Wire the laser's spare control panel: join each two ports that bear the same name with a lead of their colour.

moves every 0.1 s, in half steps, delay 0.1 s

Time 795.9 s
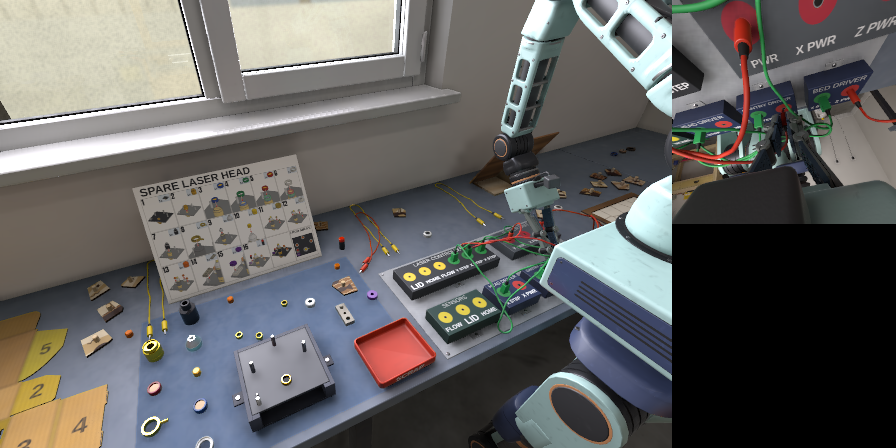C535 R624630400527574439591500541010e599493420

R500510500
hold
hold
R500504500
R500500500
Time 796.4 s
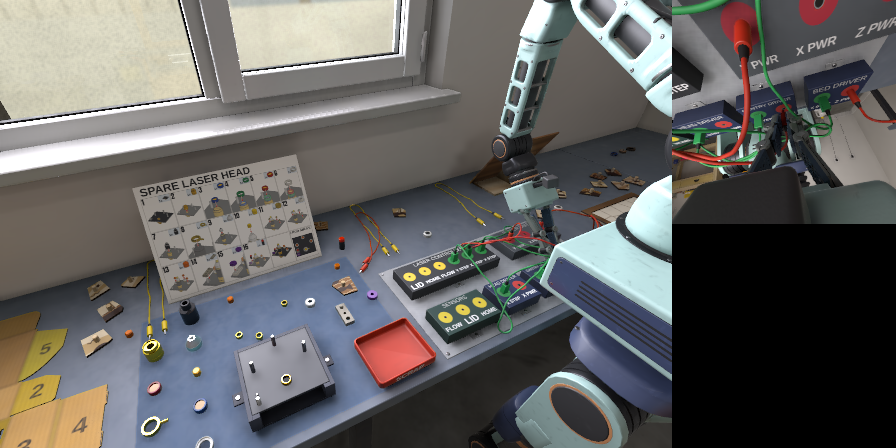C535 R624630400528574438591500541010e599494421

R498498503
R498498506
R498502506
R499506502
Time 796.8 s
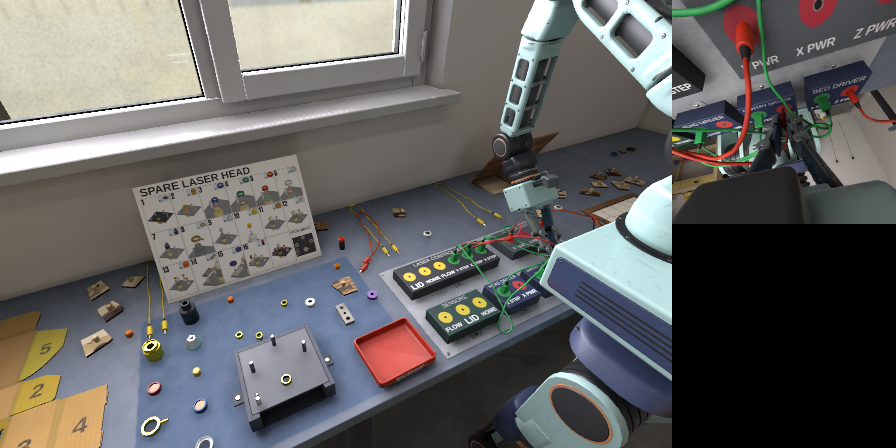C535 R623630401527574439591500541010e599493420

R500508500
R500510500
hold
hold
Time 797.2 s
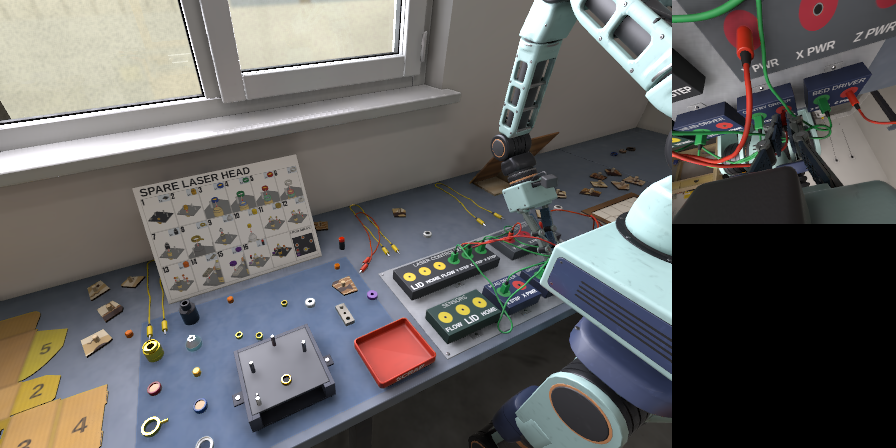C535 R623630401528574438591500541010e599495421

R497502500
R498496499503500502500
R501492498509500504500
R504490498512500507500
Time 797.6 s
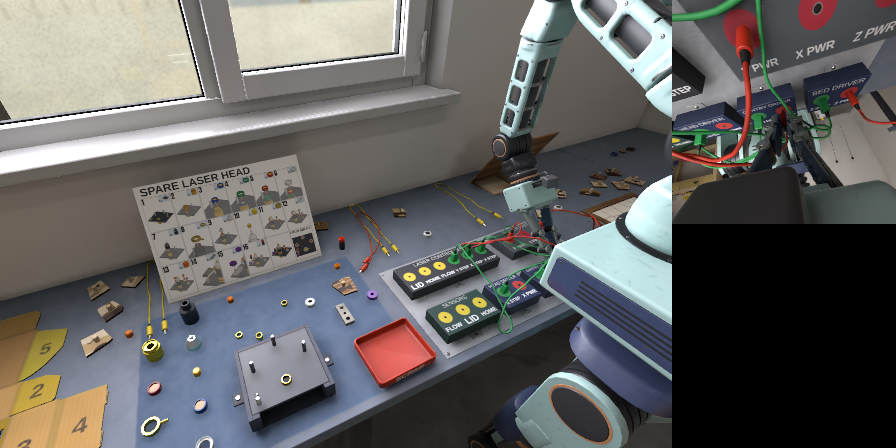C535 R623630401527575440591500541010e599494420

R504494498509500504500
hold
R500500500
hold
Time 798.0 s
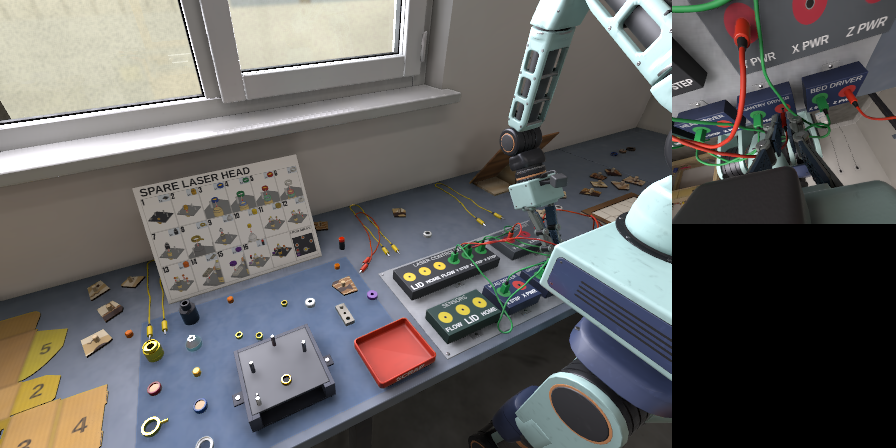C535 R624629401525579444591500541010e601489418

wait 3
R500504500
R500508500
R500510500
R500510500
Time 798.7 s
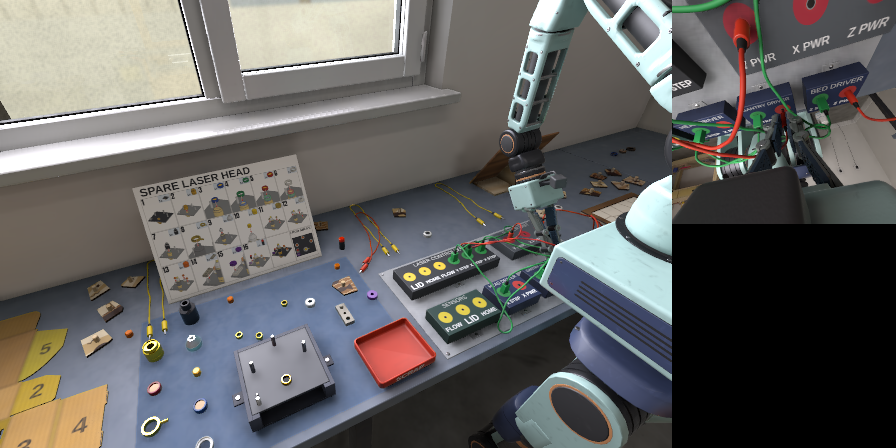C535 R624630400525579444591500541010e601490418

R500512500
R500514500502500501500
R500516500
R500520500
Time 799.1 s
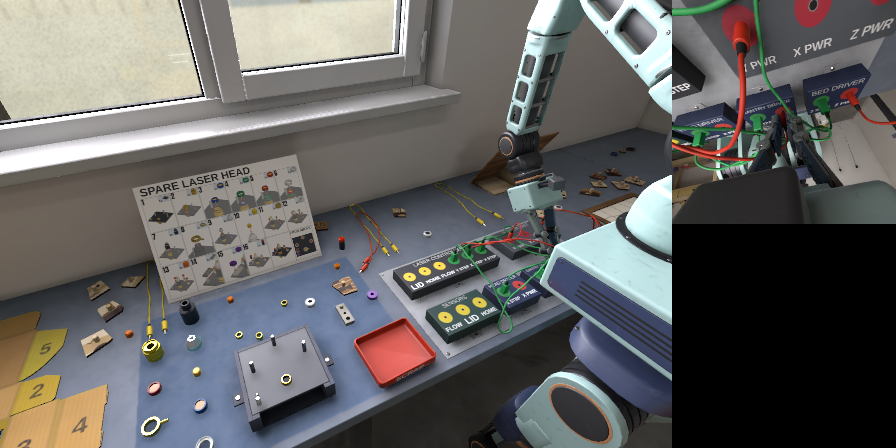C535 R624631400525579444591500541010e600491419

R500522500
R500524500
R500524500
R500526500
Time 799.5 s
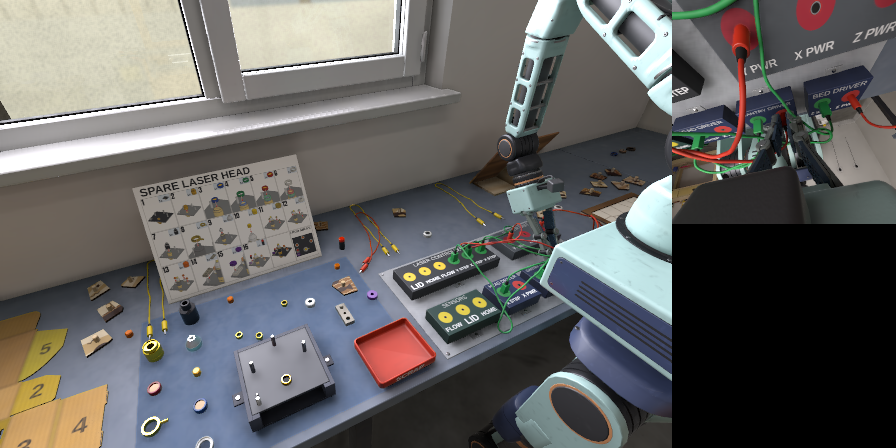C535 R624632401525578443591500541010e600493420

R500500500502500501500
hold
hold
hold
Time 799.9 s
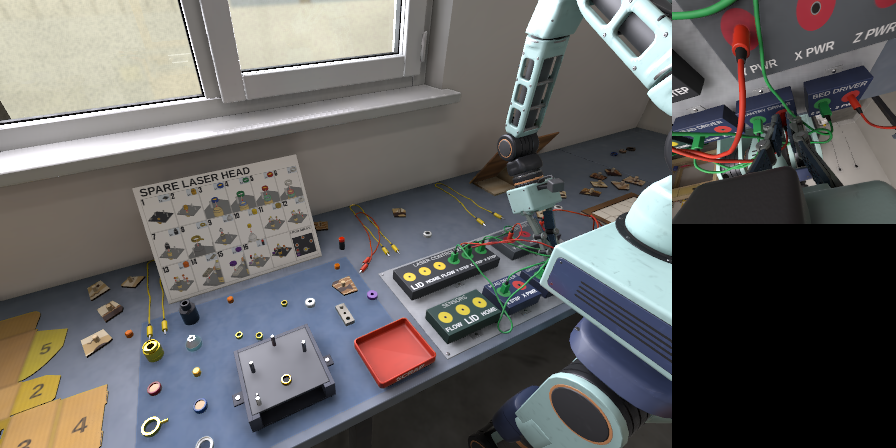C535 R624632401525578443591500541010e601492420

hold
hold
R500498500504500501500
hold
R500496500
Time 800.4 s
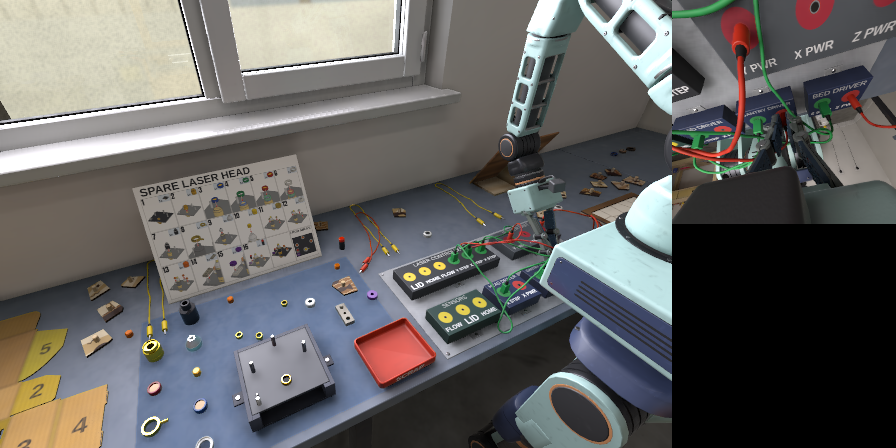C535 R624632400525579445591500541010e601492419

hold
hold
R500500500500500500500
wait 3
R500500500500500500514
hold
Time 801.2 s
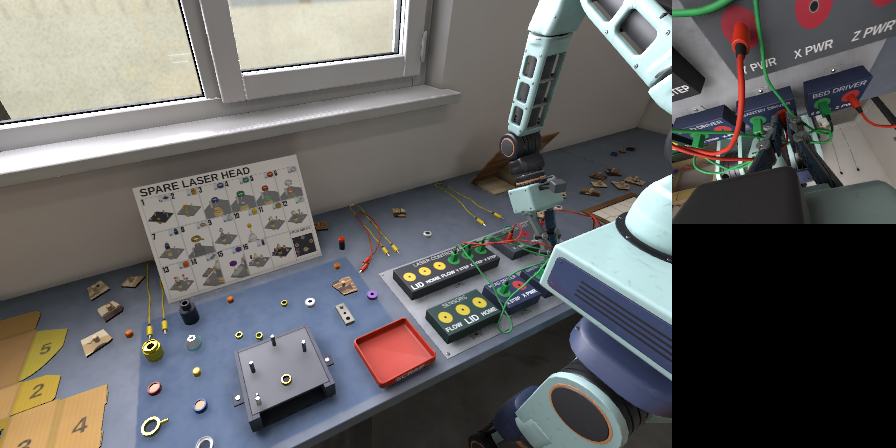C535 R624632400525580445591500541010e601491419

hold
hold
R498498503
R494492511
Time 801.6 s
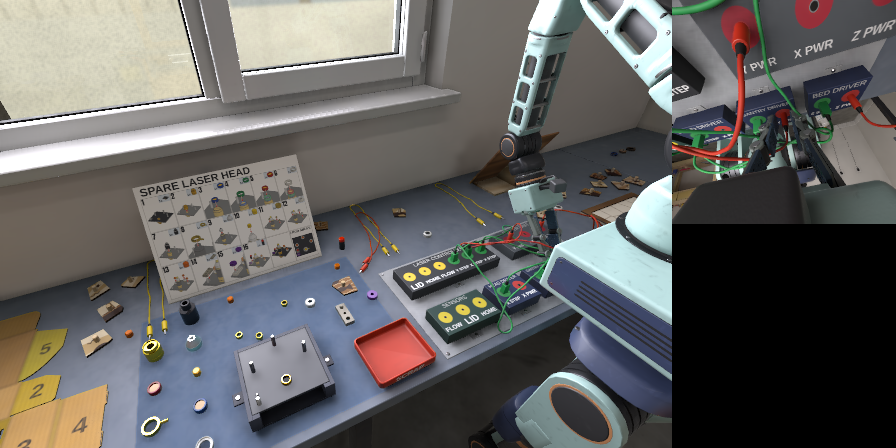C535 R624632400525580445591500541024e601491419

R486480519496498502500
R474462525494494508500
R458446526491486518500
R439430522487474530500
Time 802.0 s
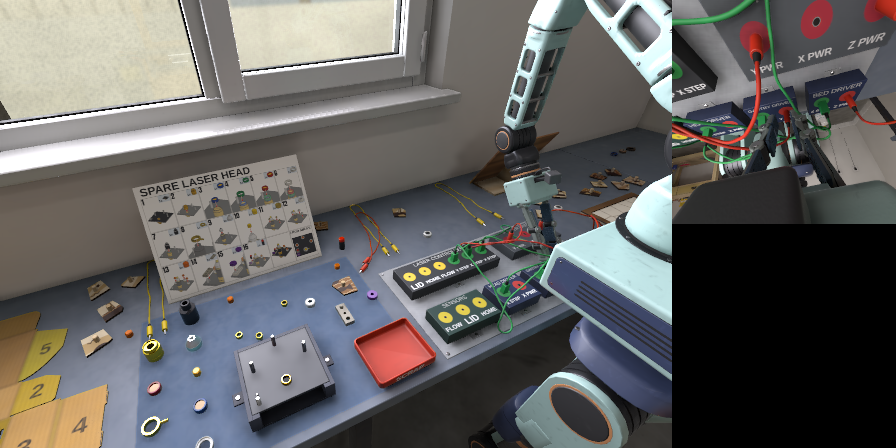C535 R621627404524579444590503543024e601488417

R424418515483466540500
R413420510482464544500
R401428506483462550500
R391444506484464551500
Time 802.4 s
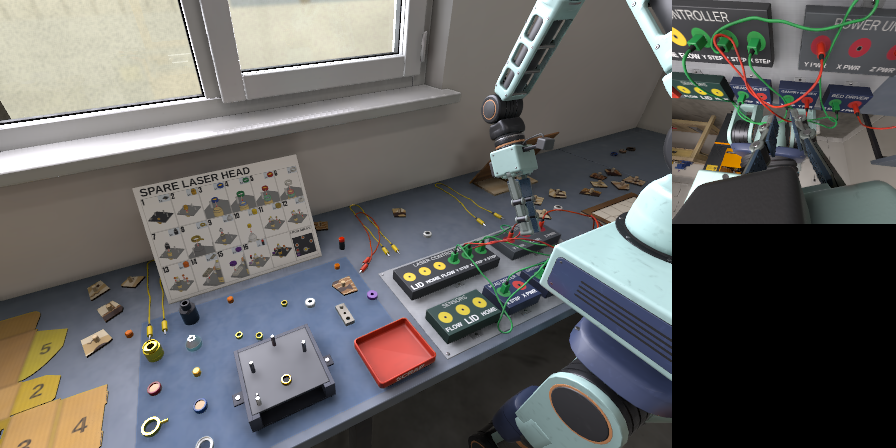C535 R606611408516579440573531561024e607479410

R384462505486464552500
R381480506490464553500
R379494505494464555500
R378504506496464555500
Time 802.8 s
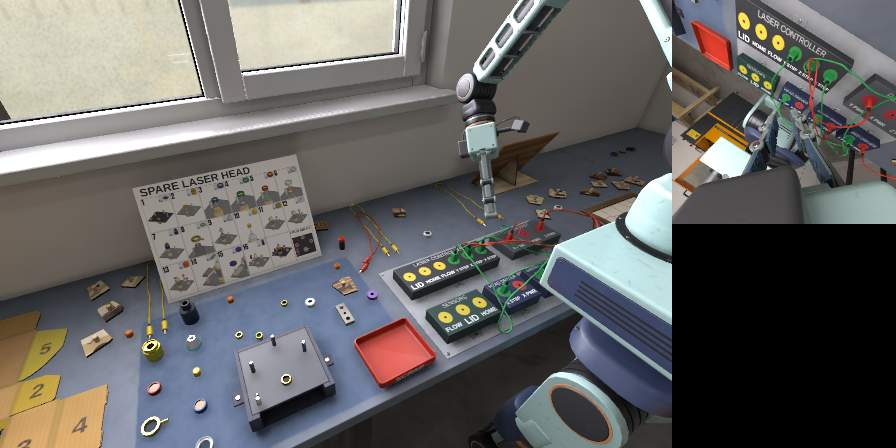C535 R581601410504577436536558573024e608478410

R378514506498464556500
R381522506501466556500
R382530504505466556500
R385538504508466556500
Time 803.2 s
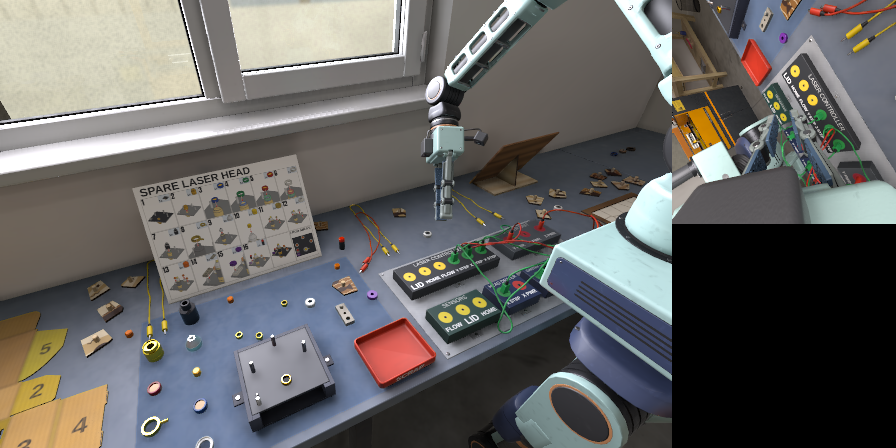C535 R556603411491575435490565576024e607487418

R389548505511466556500
R396558505514468555500
R405566504518468556500
R416572502521468556500
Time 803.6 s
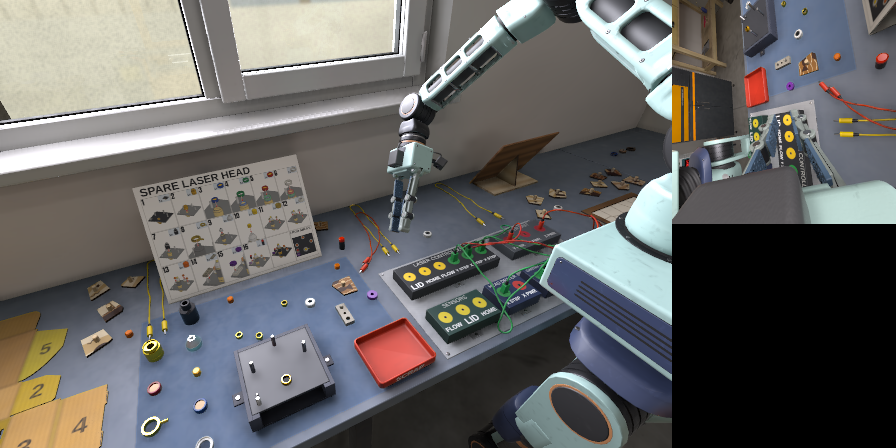C535 R532613413478573436447546571024e603503426

R433570503522470551500
R453562502519474544500
R467550500518480536500
R481538498513488522500
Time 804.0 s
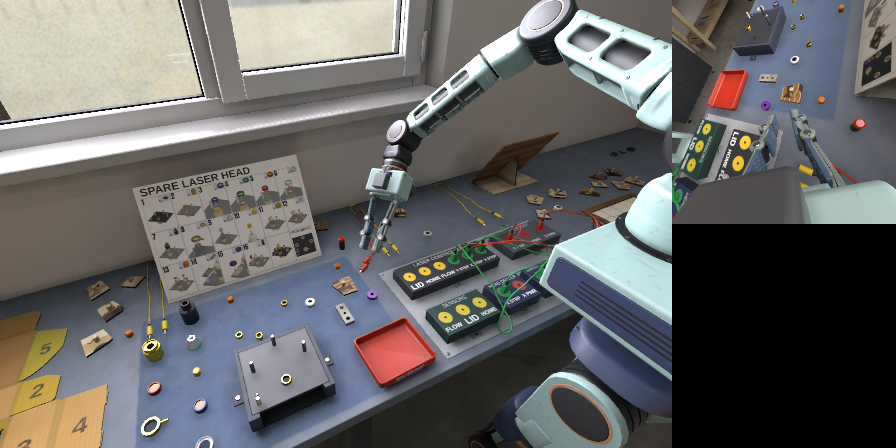C535 R517627414466572439420512559024e603520432

R491524498507496510500
R497512500
R498506499
R498504496500500500500
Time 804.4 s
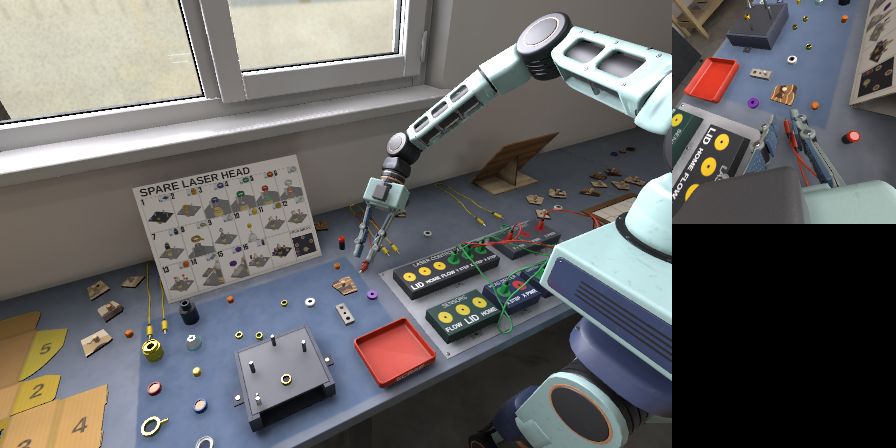C535 R514632414461571442416499555024e604525433

R496504495
hold
hold
hold
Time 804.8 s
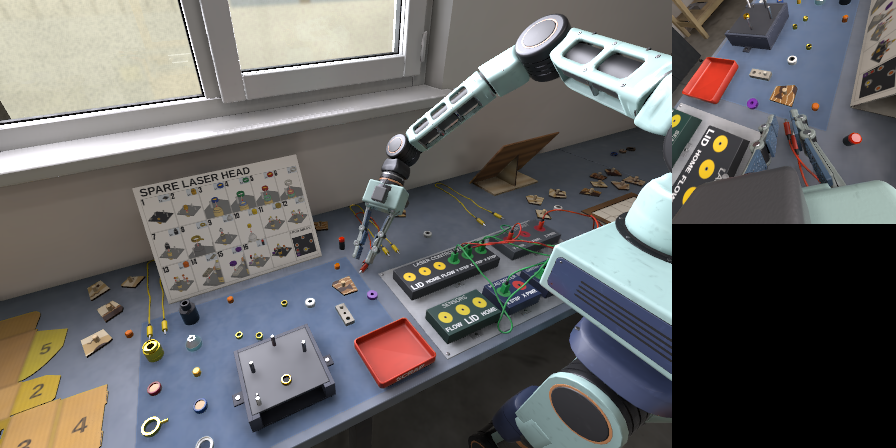C535 R514633413461571442416499555024e603526433

R500506497500504500500
R501512496500506500500
R502516497500506500500
R501518498
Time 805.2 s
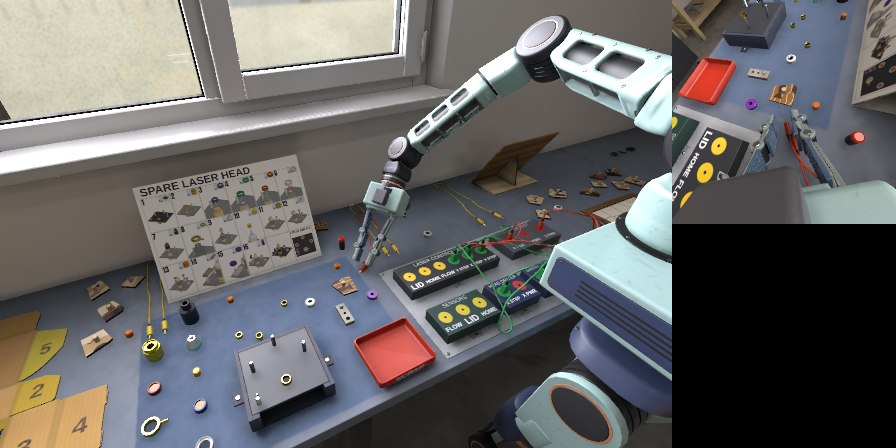C535 R514635412460571443418499557024e604526433

R500520500
R500520500
R500516500
R503510500
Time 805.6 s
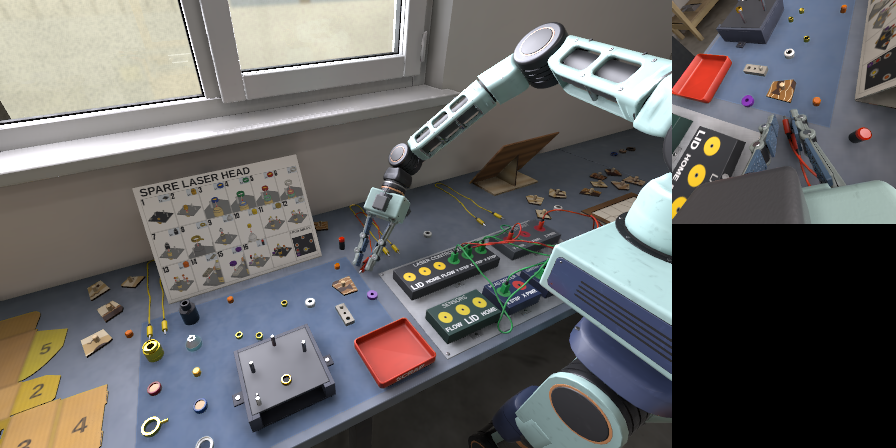C535 R514639412459571443418499558024e604529434

R510506500
R517502500
R515502504
R510502507
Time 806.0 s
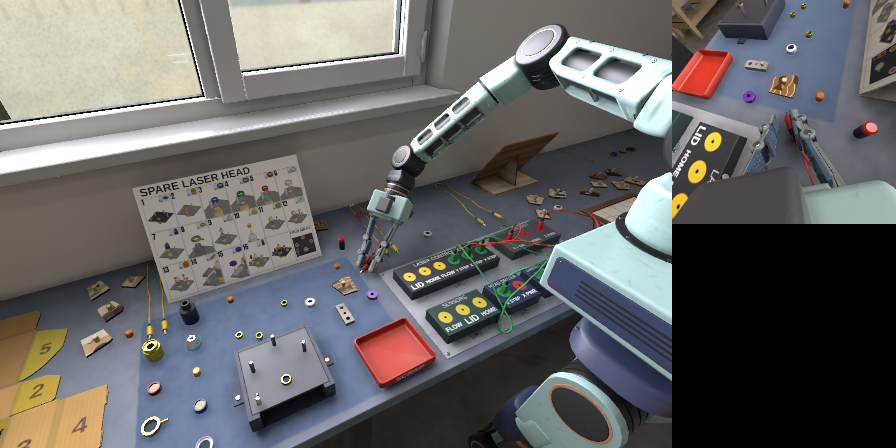C535 R516640412459571443418499558024e605530434

hold
R500502503
R500502500
R500502500
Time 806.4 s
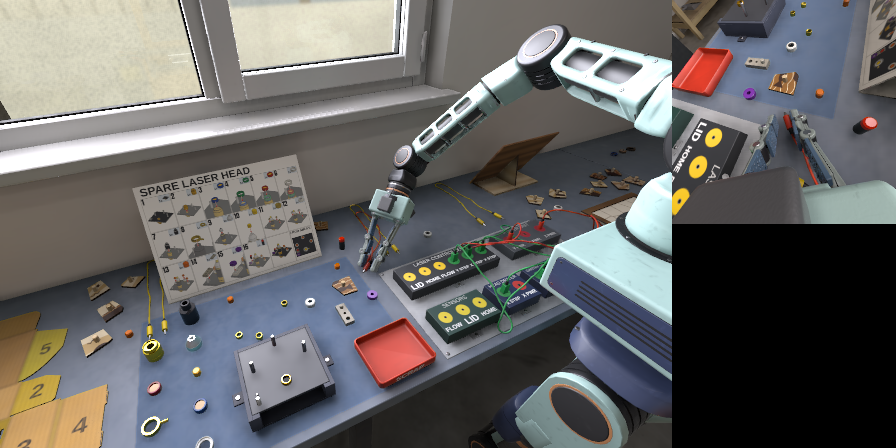C535 R517640413459571443418499558024e606530434

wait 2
R500502500500500500490
R500502500500500500490
R500502500500500500490
R500502500500500500483
hold
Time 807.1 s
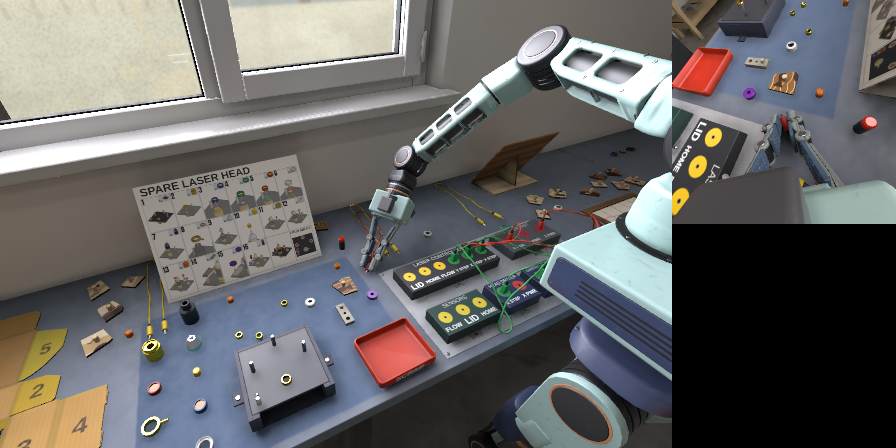C535 R517640413459571443418499558014e606531434

hold
hold
hold
hold
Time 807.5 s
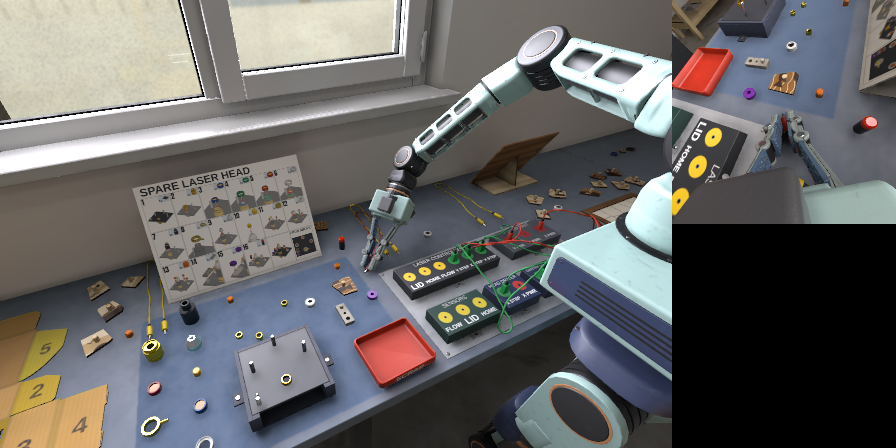C535 R517640413459571443418499558010e606531434

hold
R500500500500500500510
R500500500500500500506
hold
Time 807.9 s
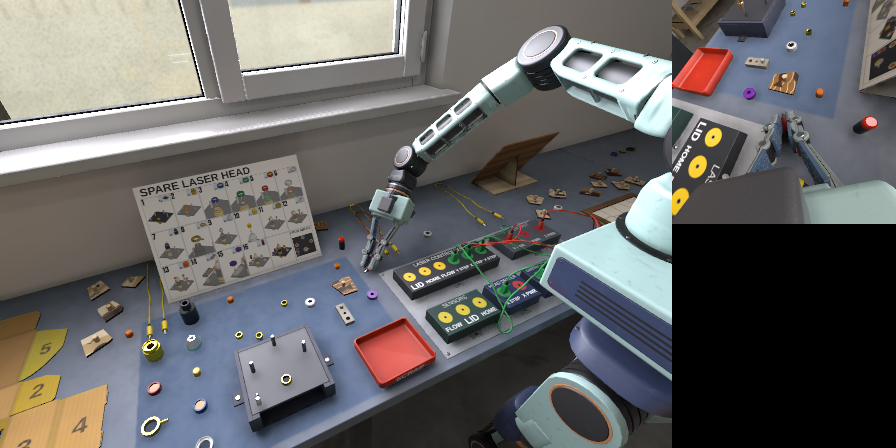C535 R517640413459571443418499558010e606531434

hold
R502500501
R504500505
R506500509
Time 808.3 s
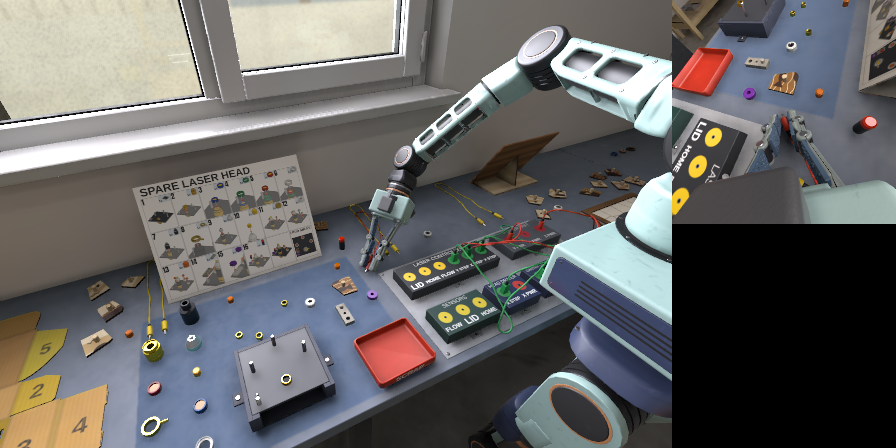C535 R517640413459571443418499558016e606531434

R504500508
R502502504
hold
hold
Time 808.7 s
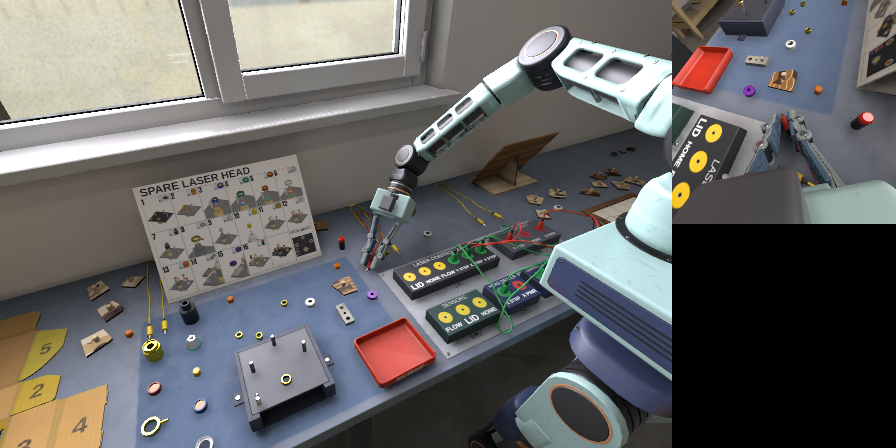C535 R518640415459571443418499558016e607531435

R502502501500500500492
R502502501500500500492
R500502500501500498492
R500500500501500498494
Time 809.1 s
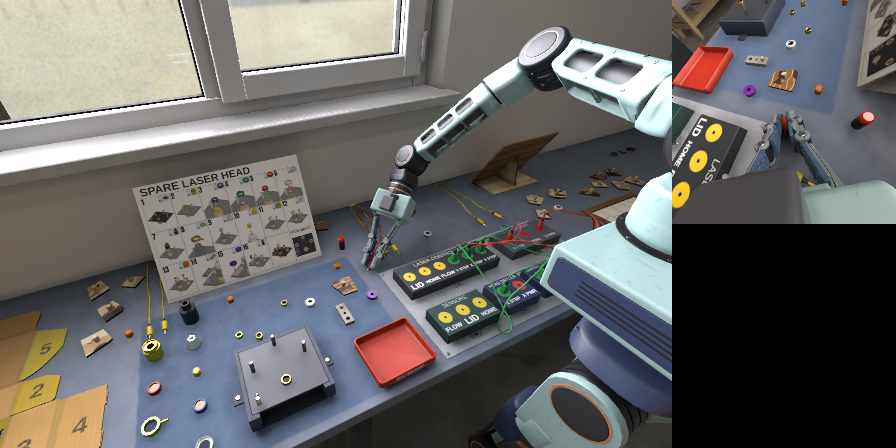C535 R518640415459571443418499558011e607531435

R500500500500500500495
R500500500500500500495
hold
hold
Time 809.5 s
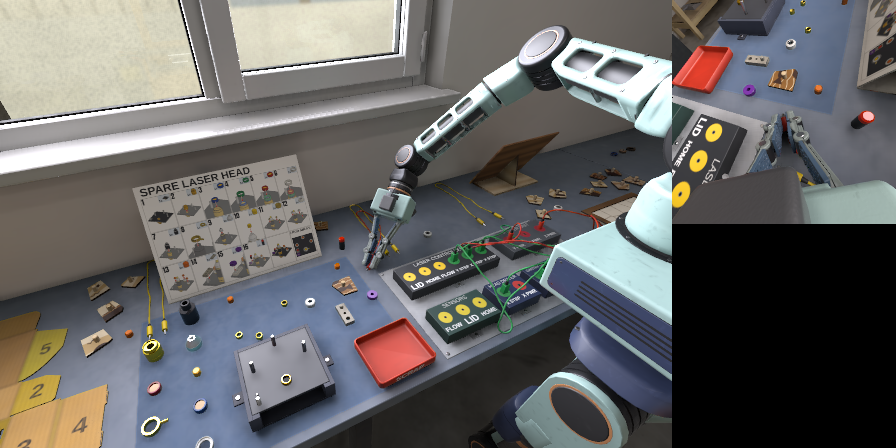C535 R518640415459571443418499558010e607531435

hold
hold
R496492495500496500500
R493484492500490500500
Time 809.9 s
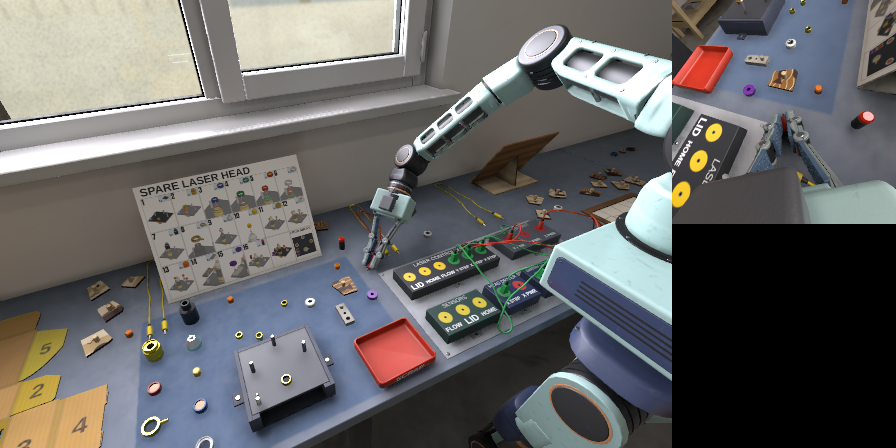C535 R518640415459571443418499558010e607530434

R490490487500486500500
R488500486500482500500
R490508487500486500500
R493512492500492500500
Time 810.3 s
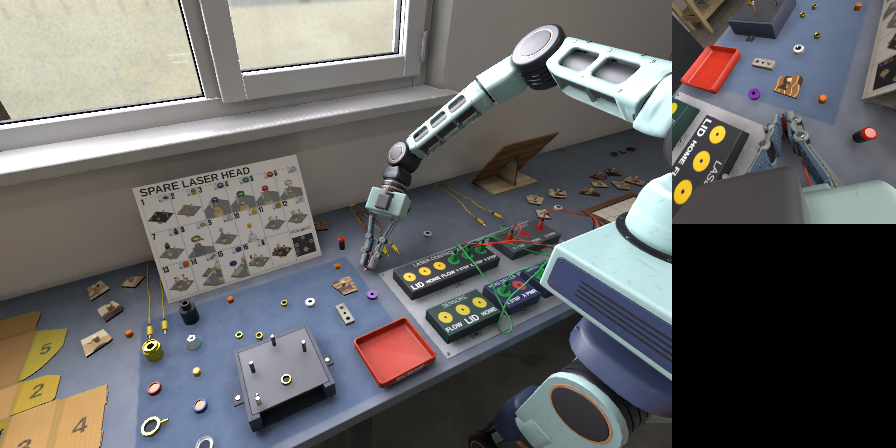C535 R516639412465571439413499549010e602531434

R500510497
R500504500
R500502500
hold
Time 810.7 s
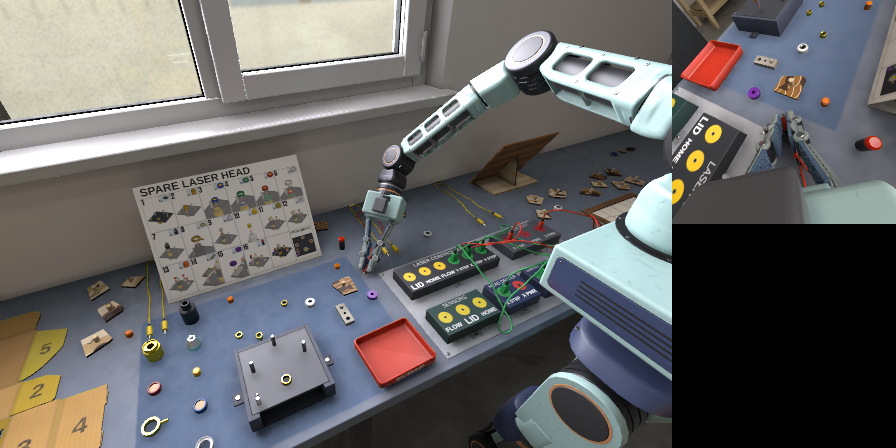C535 R516640411467571438411499546010e600533433

hold
R500500500500500500510
R500500500500500500509
hold
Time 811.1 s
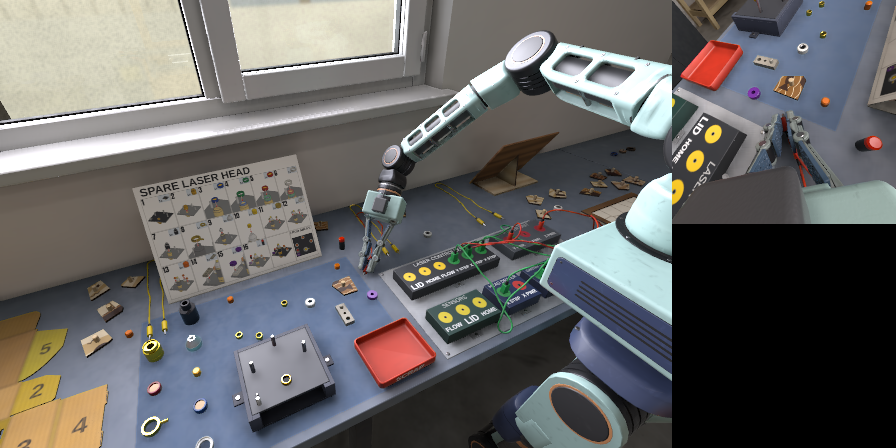C535 R516640411467571438411499546011e600533433

hold
R500502503
R502500507
R504500511
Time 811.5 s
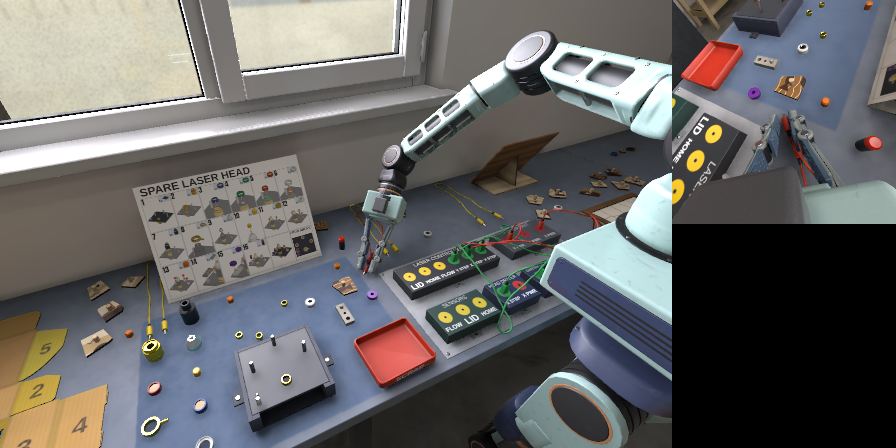C535 R516640411467571438411499546019e600533433

R504502508
R502502504
hold
hold
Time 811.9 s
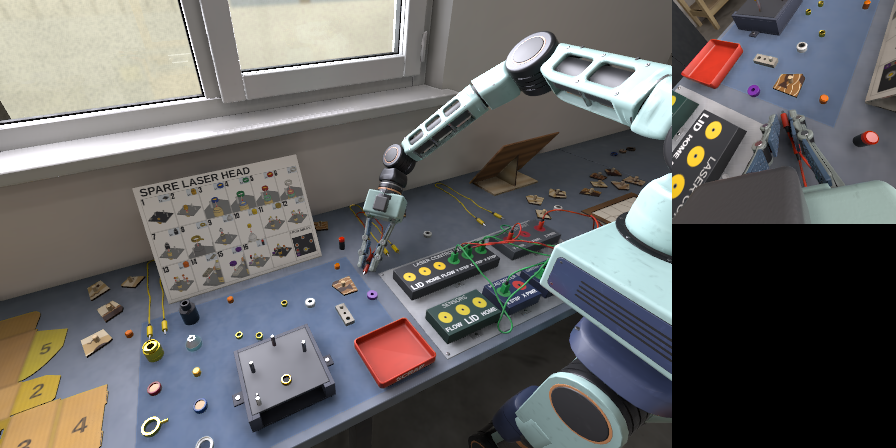C535 R516640413467571438411499546019e600533434

R502502501500500500491
R502502501500500500491
R502502501500500500491
R500500500500500500488
hold
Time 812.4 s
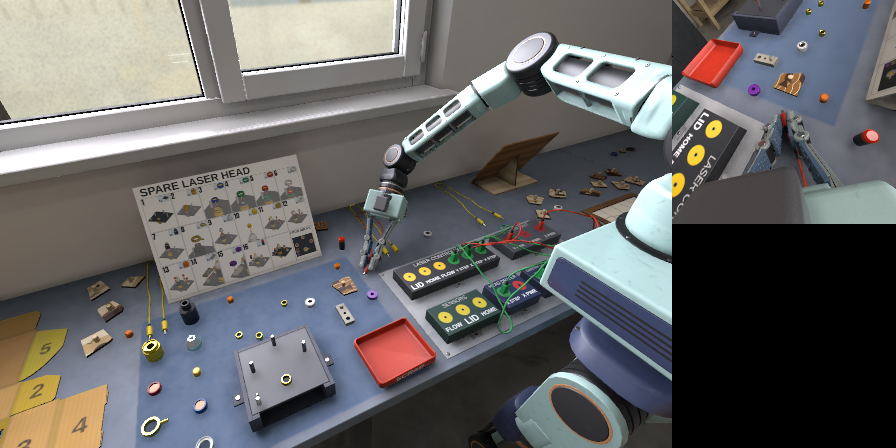C535 R517640413467571438411499546011e601533434

hold
hold
hold
hold
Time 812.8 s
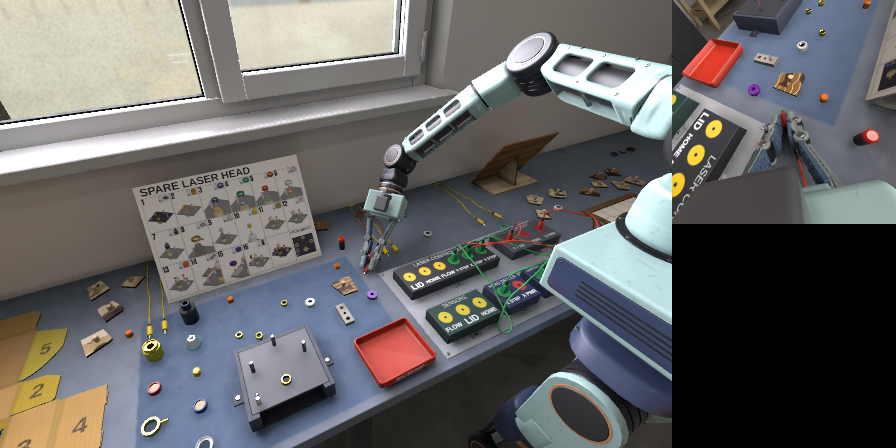C535 R517640413467571438411499546010e601533434

hold
R500490500
R502476497
R506456495
R510434493
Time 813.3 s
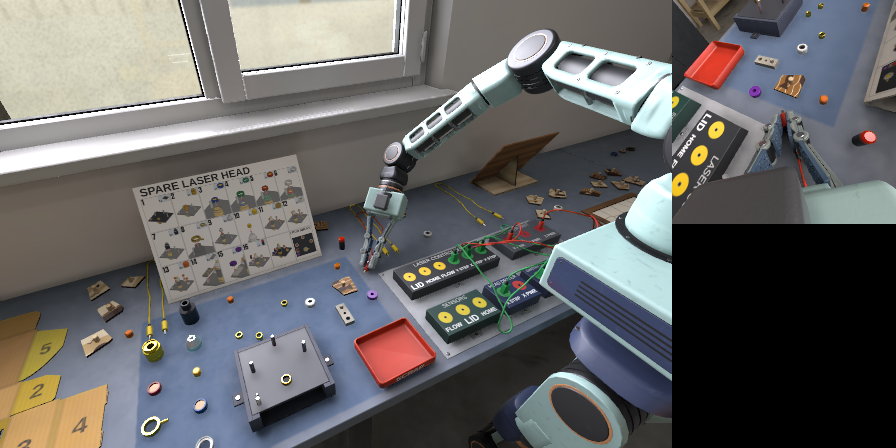C535 R517638413467571438411499546010e601531434

R513410490
R514390488e528410483
R520382487e531404476
R520382487
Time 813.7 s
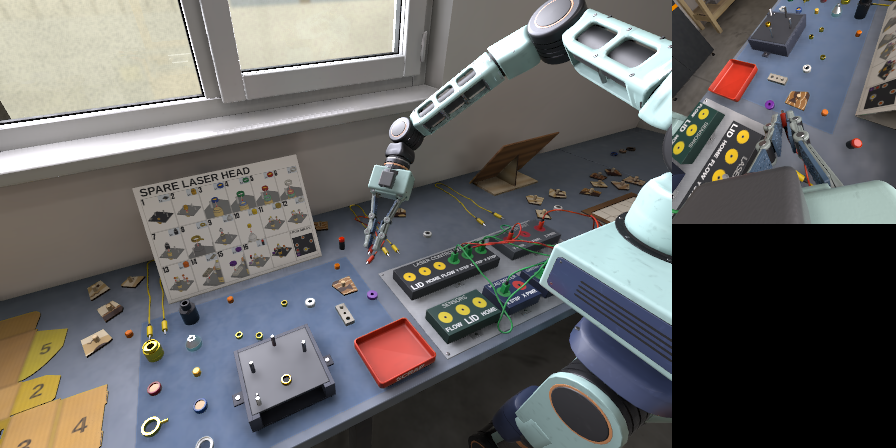C535 R520620411467572439412499547010e607515431

R524380488
R527380490
R534382491
R544388495497500500500
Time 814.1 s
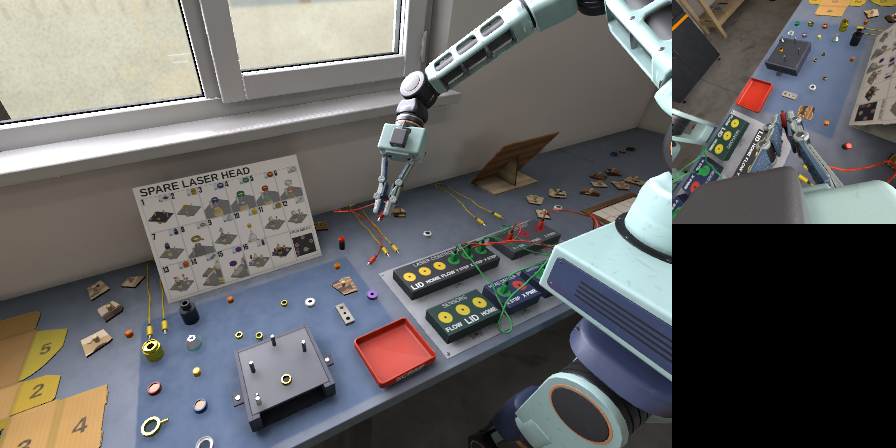C535 R525594408467572439412499547010e615495424

R562414507495504496500
R584446518491508488500
R597488530486520472500
R604522541481532456500
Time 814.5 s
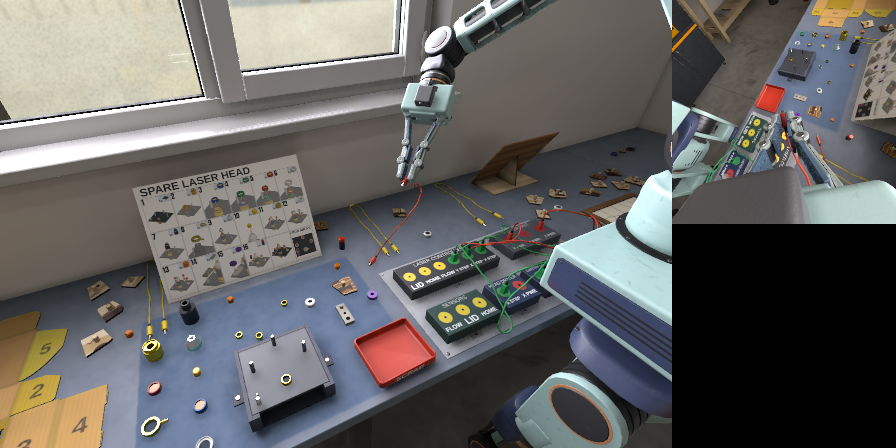C535 R539575409468572439413503550010e627482414

R606538545479540444500
R607538547481544438500
R608532546484546435500
R609530544487548438500
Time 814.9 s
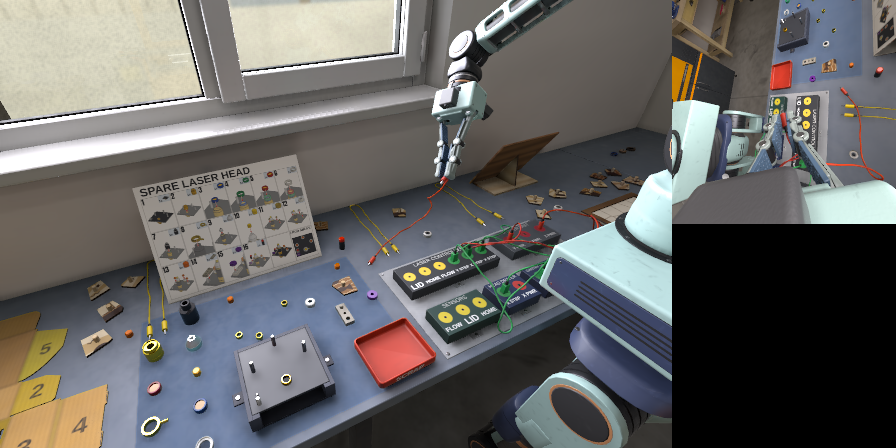C535 R561581417477573436439540568010e629480412

R611526545490548437500
R612524547492548437500
R611526545494548438500
R612532544497548438500
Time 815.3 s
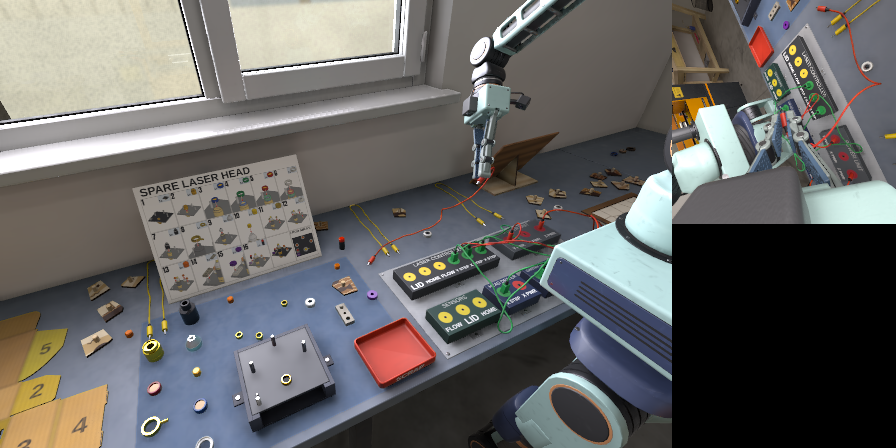C535 R585586427488576436491564577010e628479412

R609546541500548437500
R603560539501550438500
R589578534504550441500
R578594526509550442500
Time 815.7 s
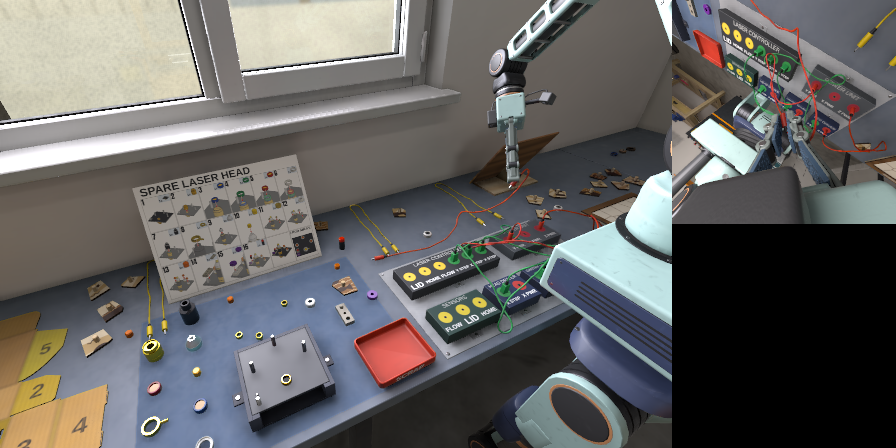C535 R609595435498577437548556567010e626484416

R560600513512550441500
R543596502513548442500
R525582494513544450500
R513566490513536460500
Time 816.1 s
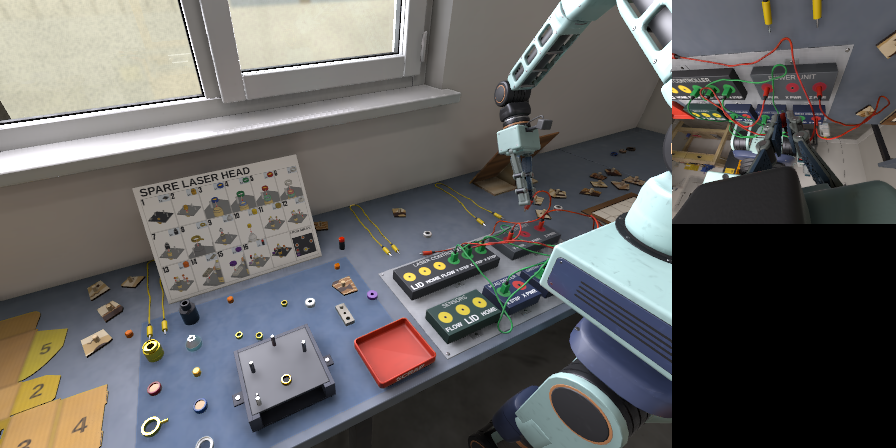C535 R622616439509579440587523543010e621494423

R504544491509524474500
R502526491505514486500
R499514494
R500506497
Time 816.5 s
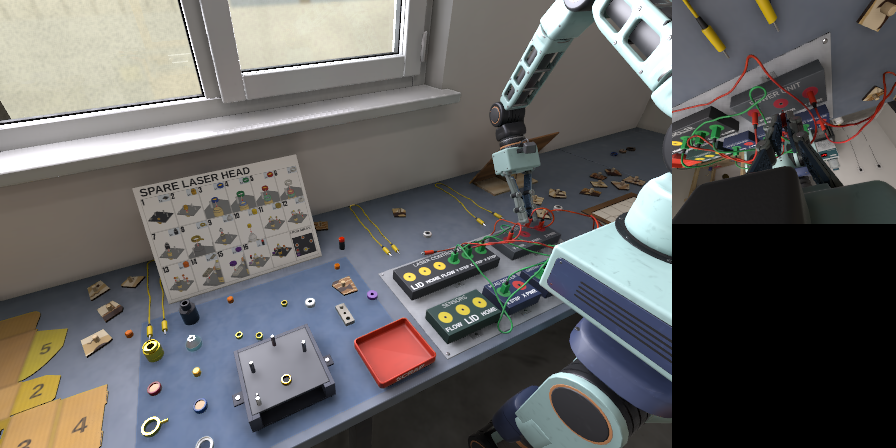C535 R624626436514580442597500525010e614499426

hold
R500500500
hold
hold
R499502502
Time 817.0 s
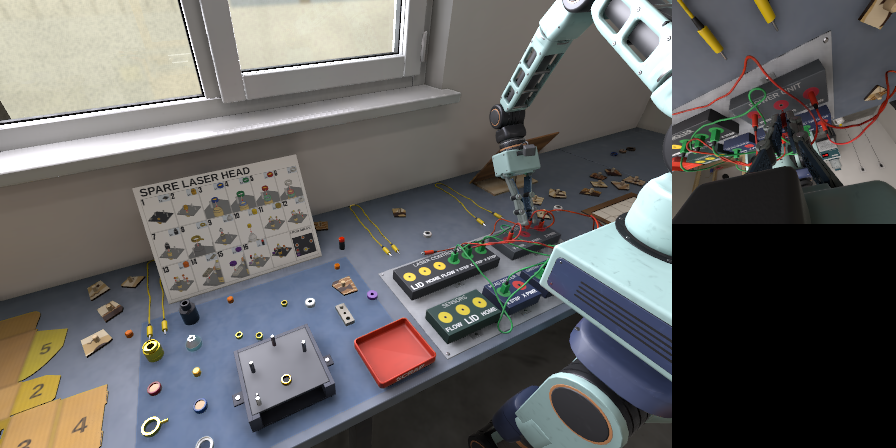C535 R624627436514580442597500524010e614499426

R499508502
R499510502
R500512500
R500512500
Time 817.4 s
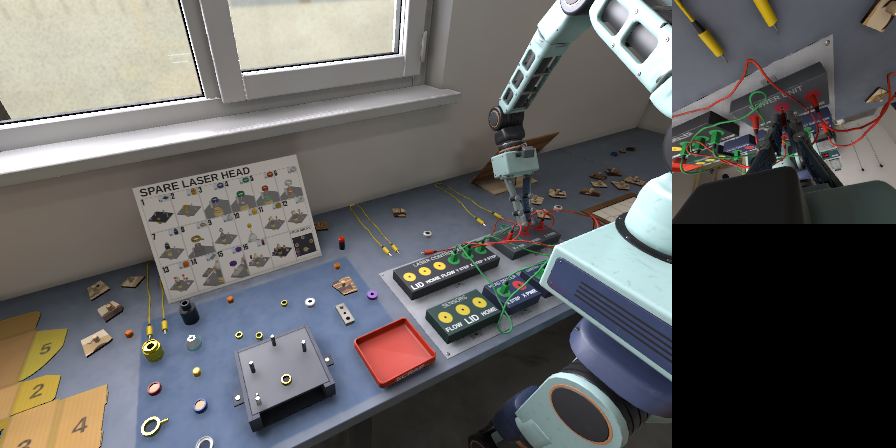C535 R624629436514580442597500524010e614500427

R500510500
R500510500
R500510500
R500512500
